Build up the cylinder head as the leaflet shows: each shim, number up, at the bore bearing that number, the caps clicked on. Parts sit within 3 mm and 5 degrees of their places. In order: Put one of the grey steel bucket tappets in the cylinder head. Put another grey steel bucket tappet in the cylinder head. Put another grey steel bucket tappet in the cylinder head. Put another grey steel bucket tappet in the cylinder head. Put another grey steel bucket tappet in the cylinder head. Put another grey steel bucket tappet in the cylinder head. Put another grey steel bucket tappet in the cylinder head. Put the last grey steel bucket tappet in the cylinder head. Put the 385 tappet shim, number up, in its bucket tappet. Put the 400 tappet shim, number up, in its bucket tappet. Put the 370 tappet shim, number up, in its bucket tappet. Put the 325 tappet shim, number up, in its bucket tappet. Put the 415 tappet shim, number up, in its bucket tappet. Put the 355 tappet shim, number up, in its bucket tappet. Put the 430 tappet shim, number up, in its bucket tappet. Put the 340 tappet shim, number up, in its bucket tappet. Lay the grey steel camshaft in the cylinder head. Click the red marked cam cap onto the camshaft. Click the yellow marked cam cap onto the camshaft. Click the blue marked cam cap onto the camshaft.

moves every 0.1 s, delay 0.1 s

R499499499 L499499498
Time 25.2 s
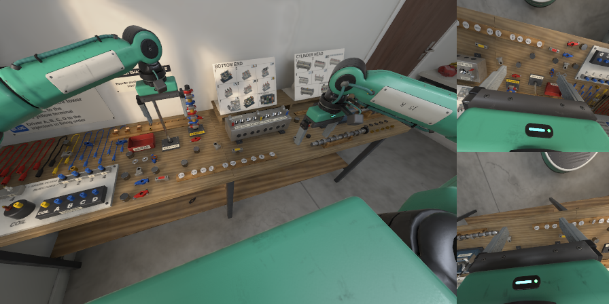C549 R574595342500600500405500469110e648554288 L446582358500600500405500468110e382539292

B501502499
B503509497
B505517494
B507526490
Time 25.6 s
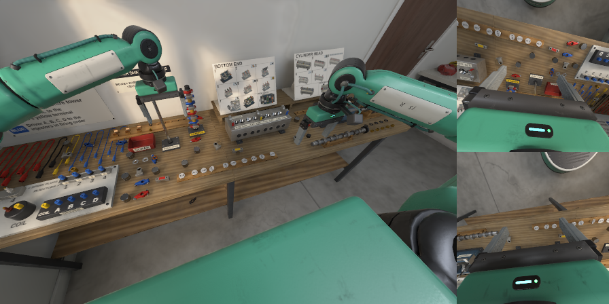C549 R574596342500600499405499469110e648554288 L446582358500600500405500468110e382539292

B510534488
B513541485
B515547482
R500499499 B516553480
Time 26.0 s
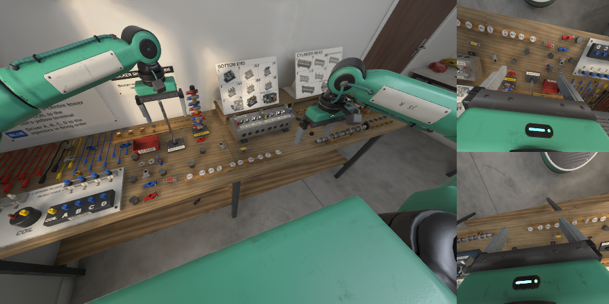C549 R573595342500600500405500469110e650554290 L446582358500600500405500468110e384540292

B518558479
L499499498 B519561478
B520564476
B520565476
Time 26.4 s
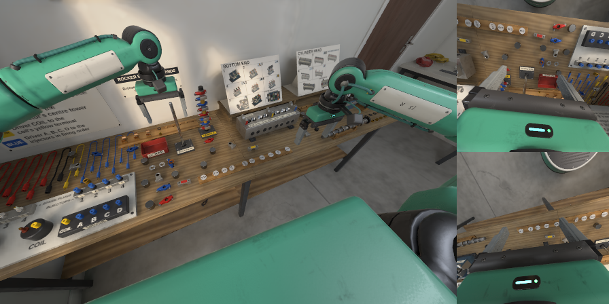C549 R574595342500600500405500469110e651554290 L446582358500600500405500468110e385539292

B521566476
B520564476
B519562477
B518560478
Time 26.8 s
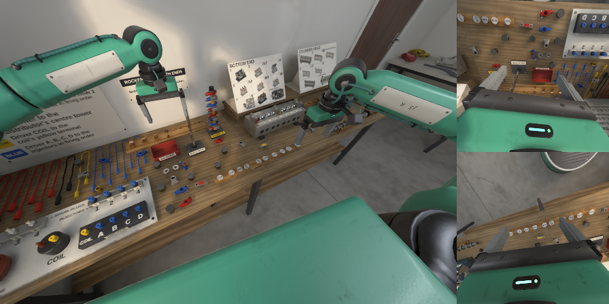C549 R574595342500600499405500469110e651554290 L447583359500600500405500468110e386539292

B517556479
B516550481
B514544484
B511537487
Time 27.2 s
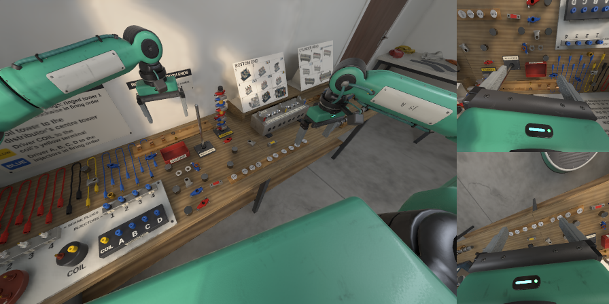C549 R574595342500600500405500469110e651555289 L447583359500600500405500468110e385539292

B509529489
B506521492
B504513495
hold
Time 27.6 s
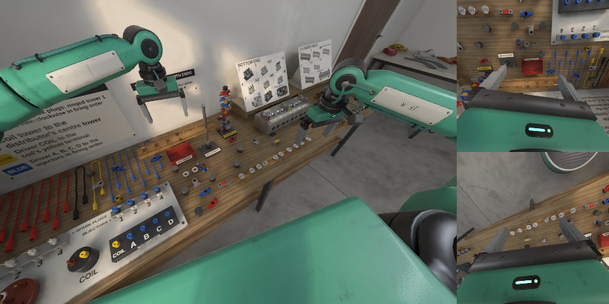C549 R575595342500600500405500469110e650555288 L447583358500600500405500468110e384539292

hold
hold
hold
hold
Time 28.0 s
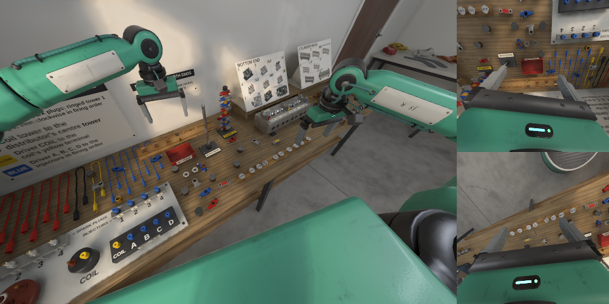C549 R574595342500600499405500469110e648555288 L447582358500600500405500468110e382539292

L496500498
L492503498500502500500
L485507498500505500494
L472514497500509500500
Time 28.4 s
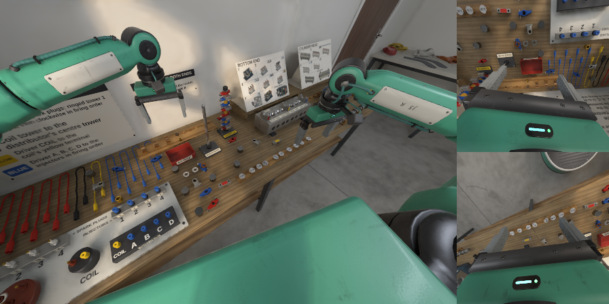C549 R574595342500600499405500469110e648554288 L444584358500600500405500470110e381540292

L460520497500512500494
L454523497500513500500
L453524496500514500496e476513480
L453524496500514500500e478511480
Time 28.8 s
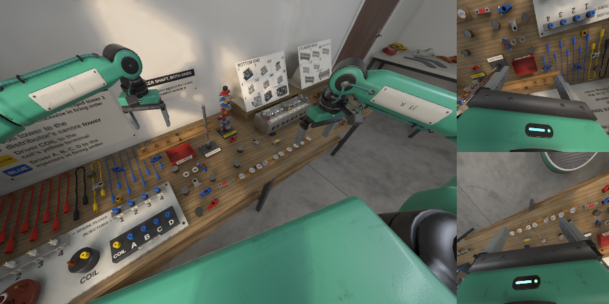C549 R574595342500600499405500469110e648554288 L427593358500600499401500488095e372546286

L453523497500514500495
L453524497500514500500
L454524497501514500495
L453524497501514500500
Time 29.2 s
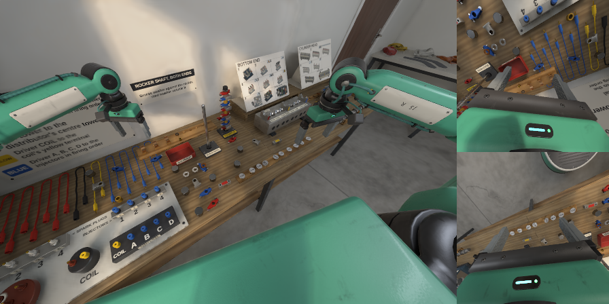C549 R574595342500600499405500469110e648554288 L406604357500600499400500510085e363551277

L453523497500514500496e488510485
L452524497500514500500e490508487
L453524497500514500495
L453525496500515500500
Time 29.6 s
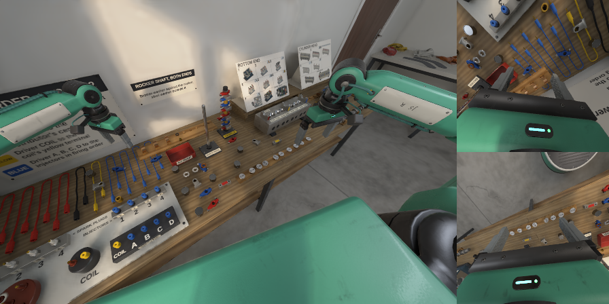C549 R574595342500600499405500469110e648554288 L386615357501600499405501531076e357556270

L453524497501515500495
L453524497501514501500
L454523497501514501495
L454524497500514500500e500509499
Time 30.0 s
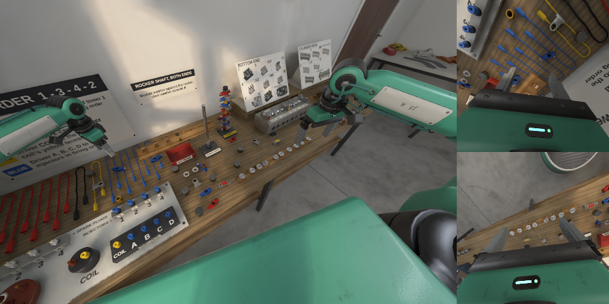C549 R574595342500600500405500469110e649555288 L365626356500600500414500551066e353562265

L454524497500514500496e502509502
L453523497501514501500e502510502
L453524497501514501495e505511506
L453524497500515500500
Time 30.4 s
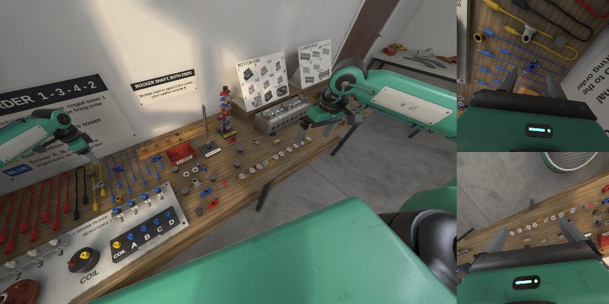C549 R574595342500600499405500469110e649554288 L344637355500600500427500568057e353566264

L456524498501514500497
L462530498501512501500
L470532499501510501500
L483528499500506501500
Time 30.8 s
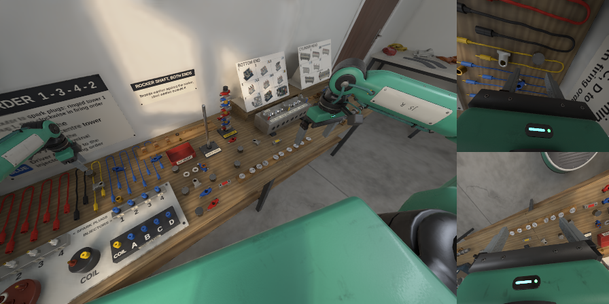C549 R574595342500600500405500469110e649555288 L326650354501600500442500581054e358573269

L495520499
L501509499
L501502499
hold
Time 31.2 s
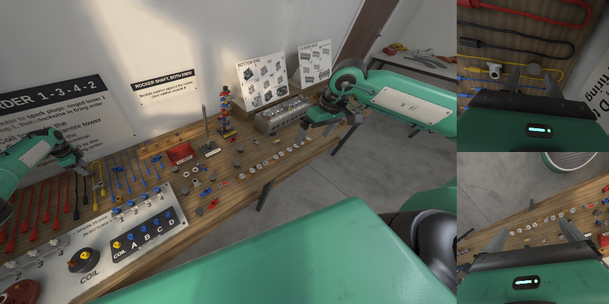C549 R574595342500600499405500469110e649555288 L323658354500600500445500583054e363578274

hold
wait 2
L502498498
L502497497
hold
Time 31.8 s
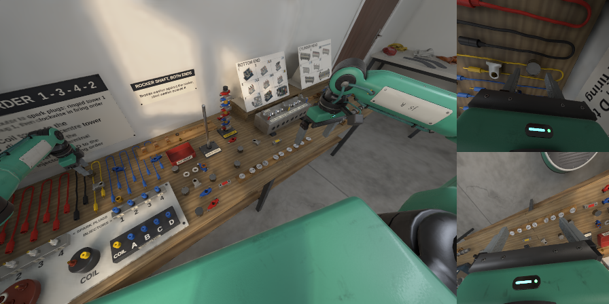C549 R574595342500600499405500469110e649555288 L323658354500600500445500583054e363578274

hold
hold
L500506500
L498513500
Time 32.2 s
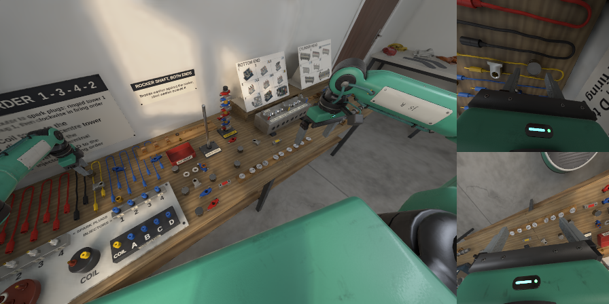C549 R574595342500600499405500469110e649555288 L323657354500600500445500583054e363578273

L499517499
L501515499
L501508499
hold
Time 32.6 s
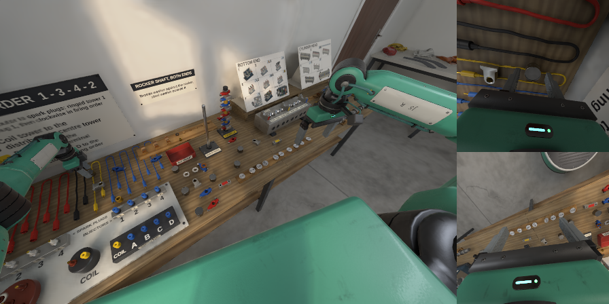C549 R574595342500600499405500469110e649555288 L323664355500600500445500583054e368582278

L501499497
L501499497501500500497
hold
L501499498500500499500
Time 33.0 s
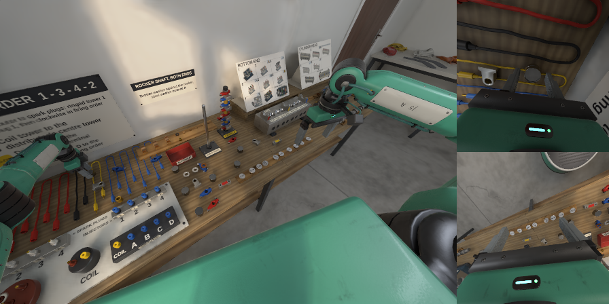C549 R574595342500600499405500469110e649555288 L323665355500600500445500583051e368583278

hold
hold
hold
L500498497500500501471
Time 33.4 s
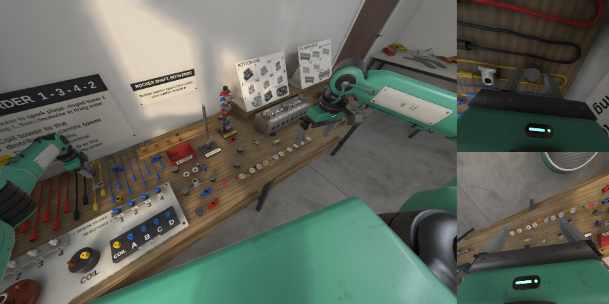C549 R574595342500600499405500469110e649555288 L323665355501600500445500583051e369583278

hold
hold
hold
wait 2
R492502500 L501492498
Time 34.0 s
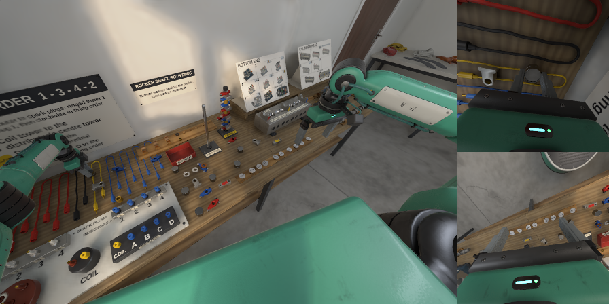C549 R574595342500600499405500469110e649555288 L322665355500600500445500583034e368583278

R482506501500500500494 L501483498
R469511502 L500469498
R458515503500500500493 L500458498e483475489
R452517504 L500453498
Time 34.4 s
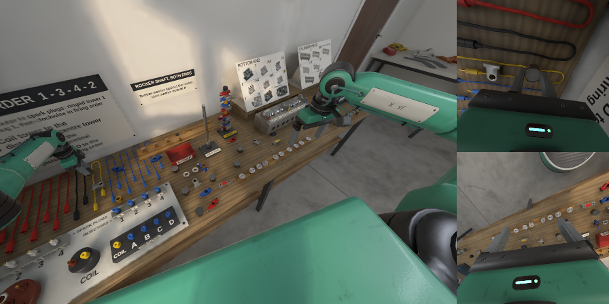C549 R567598343500600499405500469104e645553295 L323658355500600500445500583034e364579274

R450518504501500500496 L501454498500500499500
R449518504e465496545 L501465498
R450518504500500501496e463497542 L500479498
R450518504e459497540 L500489498
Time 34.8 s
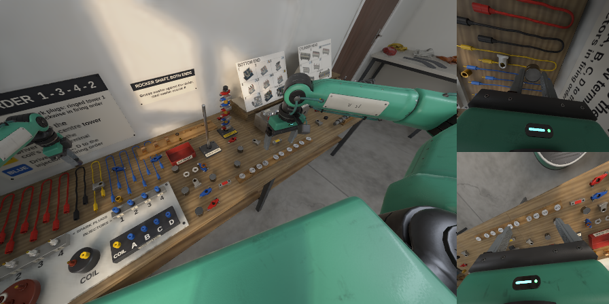C549 R545606346501600500405501469096e632551314 L323640355500600500445500583034e358569269

R450518505500500501496
R449517505
R450518504501499501495 L501499499
R451518504
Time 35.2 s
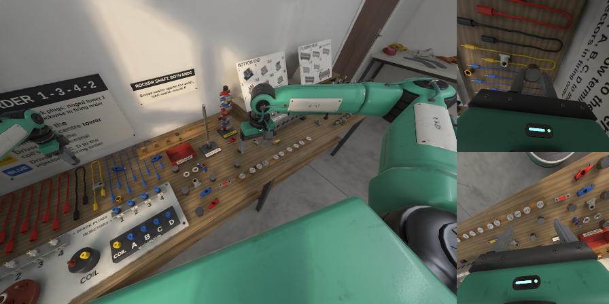C549 R523614349500600499405500469088e614551331 L323637354501600500445500583034e357567269

R451518504500500500496
R451518504
R451518504501500501496e450508518
R451517504
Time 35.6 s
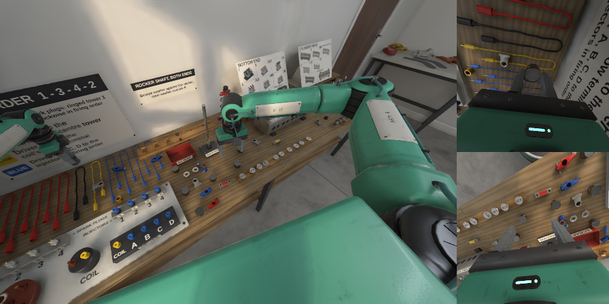C549 R501623351501600499405501469079e593556343 L323637354501600500445500583034e357567269

R451517505500500501495
R451518505
R452518505501499500496
R452519504
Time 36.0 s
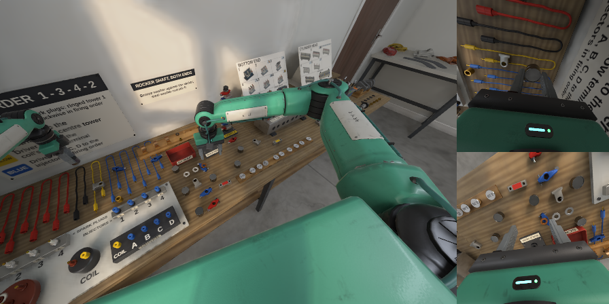C549 R479631354500600499405500469070e571560348 L323637354501600500445500583034e357567268

R452518505501500501496
R452518505
R453517505500500501495
R452518505
